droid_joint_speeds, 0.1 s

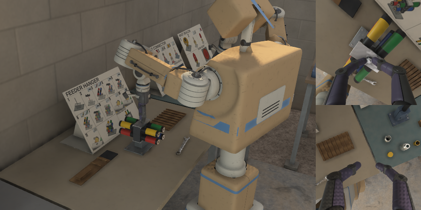R joints 130 57 -121 127 -75 -1 -104, 388 -367 243, 34 -6 -94, -17 -99 0, 34, tips 0 -26 146, 0 25 146. L joints 102 7 -113 85 -70 13 -45, 413 119 138, 1 0 -100, 84 -55 0, 10, tips 0 15 144, 0 -11 144. Torso joints 590. Base. Camera -615 1138 894, 61 -67 -43, -72 -69 4

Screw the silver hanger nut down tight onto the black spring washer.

[0.00, 0.00, 0.00, 0.00, 0.00, 0.00, 0.00, 0.73, 0.000, 0.000, 0.000, 0.000, 0.000, 0.000, 0.00, 0.00, 0.00, 0.00, 0.00, 0.00, 0.00, 0.95, 0.000, 0.111, 0.051, 0.000, -0.214, 0.083, 0.000, 0.000, 0.000, 0.00]
